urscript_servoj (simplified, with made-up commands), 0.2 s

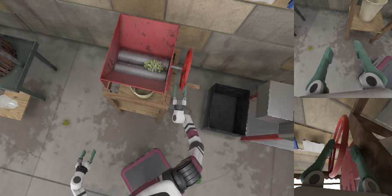R joints 1 31 58 -118 -43 149, 477 -512 689, 79 -58 22, 61 79 -12, 46. L joints -4 27 77 -98 47 -58, 439 243 569, 61 -51 -60, -46 -85 25, 60. Torso joints 557. Camera 268 -126 1916, 21 -12 -97, -53 -85 -1
right: servoj([0.0087, 0.5399, 1.0053, -2.0630, -0.7556, 2.5968])
right: rq_move(137)
left: servoj([-0.0658, 0.4654, 1.3358, -1.7180, 0.8163, -1.0036])
left: rq_move(102)
set_torso([0.557])

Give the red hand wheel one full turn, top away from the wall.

right: servoj([-0.0212, 0.5329, 1.0537, -2.0373, -0.7472, 2.5613])
left: servoj([-0.0675, 0.4662, 1.3365, -1.7163, 0.8153, -1.0044])
